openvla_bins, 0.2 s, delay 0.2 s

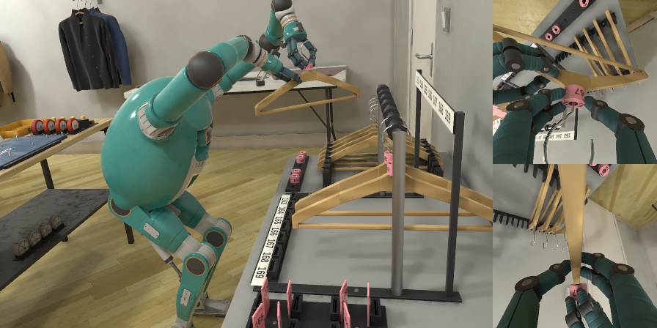R 171 -289 1486, 79 35 50, -41 -29 86, 6, tips 0 -11 145, 12 12 146, -12 12 146. L 211 -349 1494, 37 92 -15, 80 -24 55, 24, tips 0 20 145, 12 -21 146, -12 -20 146. Base. Camera 547, -10 -94 -33

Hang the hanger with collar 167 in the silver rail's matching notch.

128 128 128 128 128 128 0 128 127 129 128 128 128 128 127 127 129 128 127 128 128 128 46 128 137 130 128 120 130 128 121 130 128 128 128
